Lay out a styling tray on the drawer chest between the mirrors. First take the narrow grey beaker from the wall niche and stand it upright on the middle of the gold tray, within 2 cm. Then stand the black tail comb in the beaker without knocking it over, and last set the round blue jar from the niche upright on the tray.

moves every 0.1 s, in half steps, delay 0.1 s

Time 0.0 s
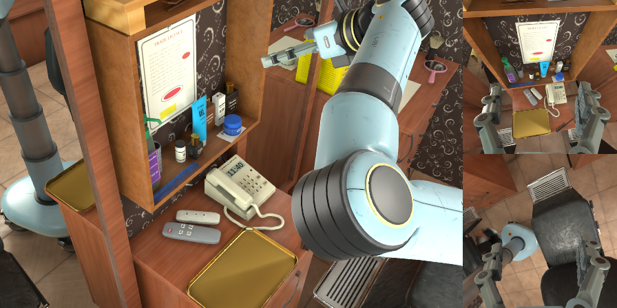C542 R713714478477597506582516554104e735686401 L529594423444557560573500568104e533578317

hold
R500504500 L500504500e500506500
R500518500e500518500 L500516500e500518500
R500534500e500534500 L501534499e499536501
R500550497e500546497 L501550499e492558506
R500554497e500548497 L500556500e486572509
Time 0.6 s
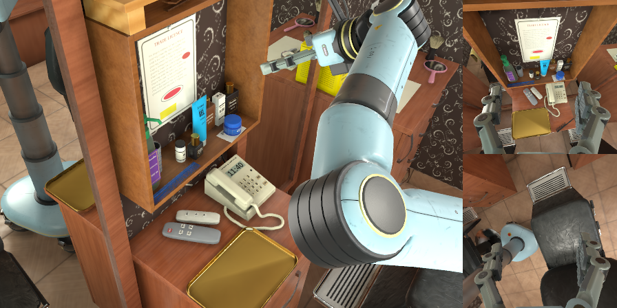C542 R713719478477597506582516554104e735689400 L529598423444557560573500568104e533582317

R500552500e500546497 L500552500e492562506
R500544500e500544500 L499544499e500546500
R500542500e500544500 L501540499e503540497
R501538499e500544500 L501538499e503536497
R500528500e501542504 L501530499e514516491
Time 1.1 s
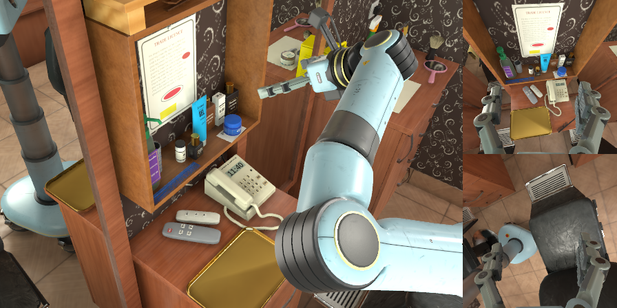C542 R713731478477597506582516554104e735701400 L529611423444557560573500568104e531596318

R500512500
hold
hold
hold
hold
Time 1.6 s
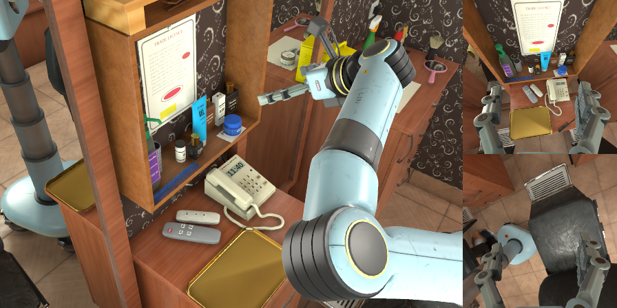C542 R713734478477597506582516554104e735706401 L529613423444557560573500568104e533598317

L499502501500500500460
L489508509503498497460
L476518519506498494460
L455534534508494491460
L438546546513490490464
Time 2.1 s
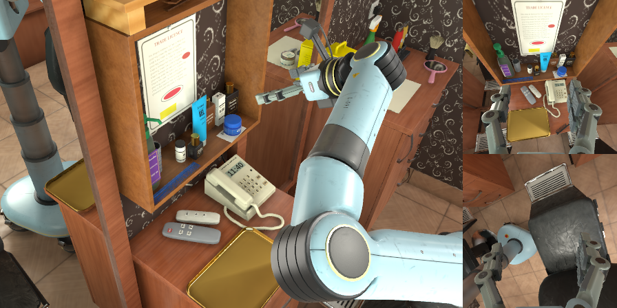C542 R713734478477597506582516554104e735706401 L526616425445557561572497569079e530603319

L427558555517484486500e461646571
L423564556520480486500e473648574
L416568555520476486500e491642575
L411568551520472486500e508636581
L413570549518466487500e519640589
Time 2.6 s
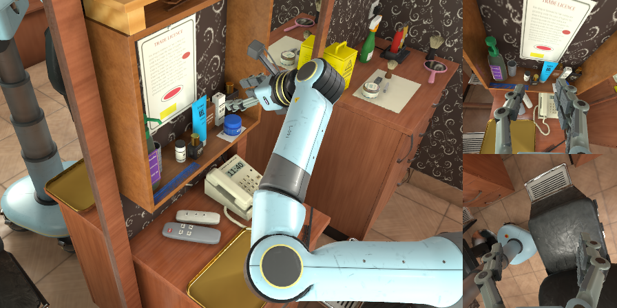C542 R713734478477597506582516554104e735706400 L507631439442555560559477577050e523635335

L411572545515462490500e532626593
L413576541513458493500
L414580536508456494500
L418584529501452499500
L421590524492450503500
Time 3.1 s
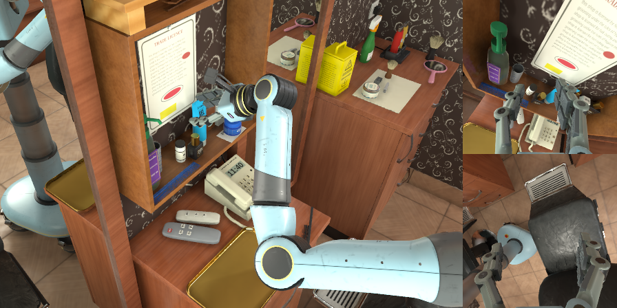C542 R713734478477597506582516554104e735706400 L485650450430555545528464589050e531664359

L427596518482450507500
L434596516473454513500
L448586516463464520500
L461572517458476523500
L476548516463488520500
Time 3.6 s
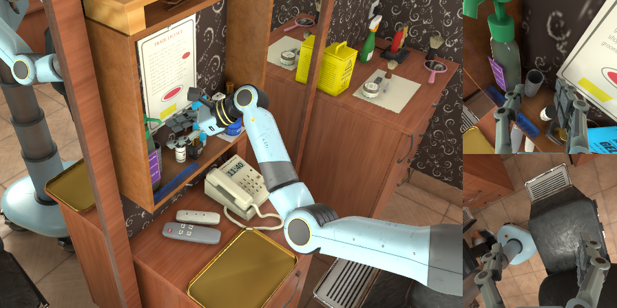C542 R713734478477597506582516554104e735706400 L468673455415553504495485599050e549673385

L487528513475494514500
L494510506486498509500
L497502500
hold
hold
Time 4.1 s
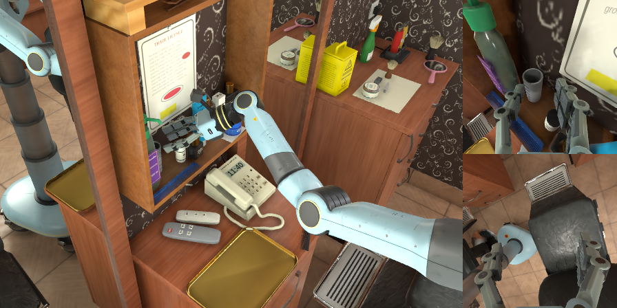C542 R713734478477597506582516554104e735706400 L465678458411545492492500600050e556670395

hold
hold
hold
L500496497
hold
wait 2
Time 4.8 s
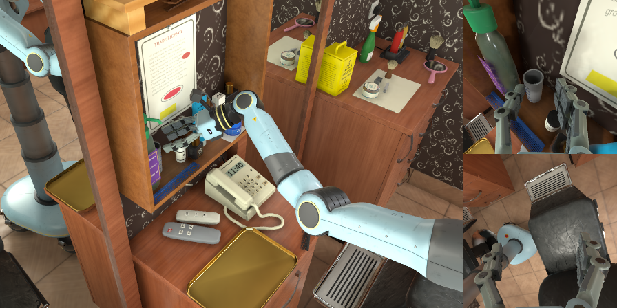C542 R713734478477597506582516554104e735706401 L465678457411545493492500600050e556670394

L491504492
L483510486
L477512483
L476512488
L477512492
L479512496
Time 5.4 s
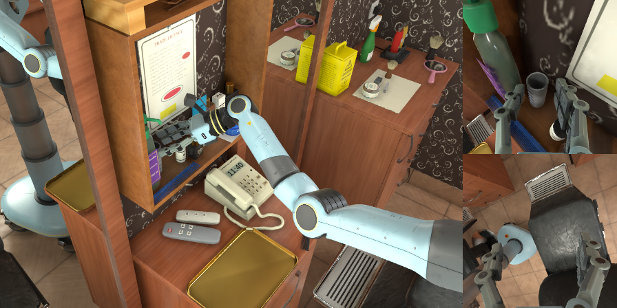C542 R713734478477597506582516554104e735706401 L461680455411545493492500600050e554670393

L479510496
L480510497
L487506496
hold
hold
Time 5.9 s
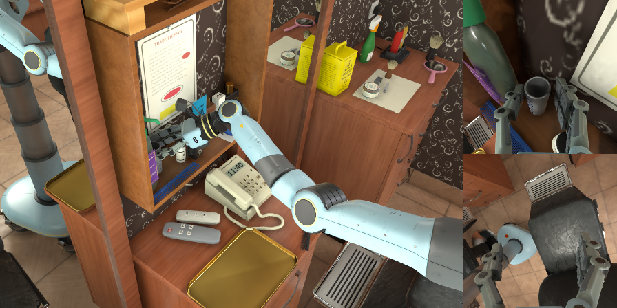C542 R713734478477597506582516554104e735706401 L456683454411545493492500600049e553667394

L500498500500500500485
hold
hold
L501500499
L501496499
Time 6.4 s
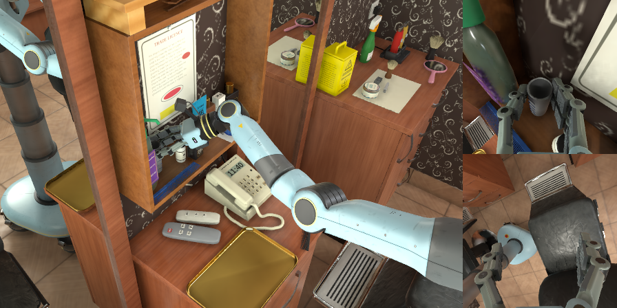C542 R713734478477597506582516554104e735706401 L456683454411545493492500600038e553667394

L509484503500504500500
L514470505500506500496
L518464507500508500500
L518466507500506500500
L513478504
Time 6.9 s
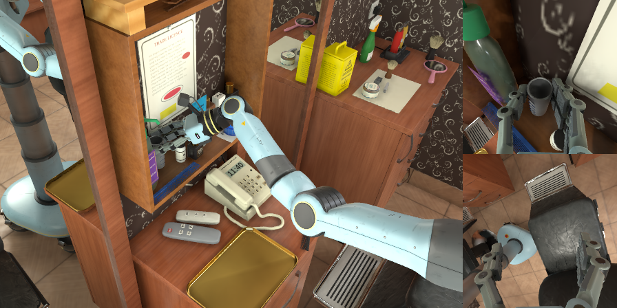C542 R713734478477597506582516554104e735706401 L458679455411545496495500600038e552669392

hold
hold
hold
hold
hold
L515494493500496500500
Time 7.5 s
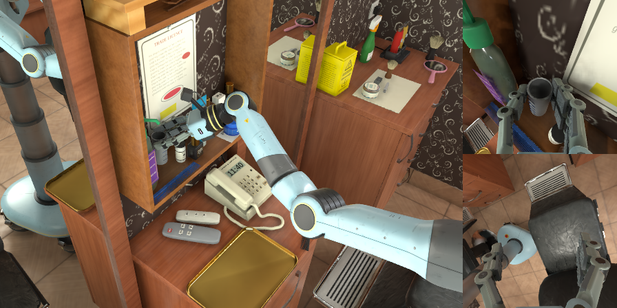C542 R713734478477597506582516554104e735706401 L460676456411545497497500600038e552669392

L534488485500488500500
L562486471500480500500
L583486461500472500500
L600498449500470500500
L607514445500470500500
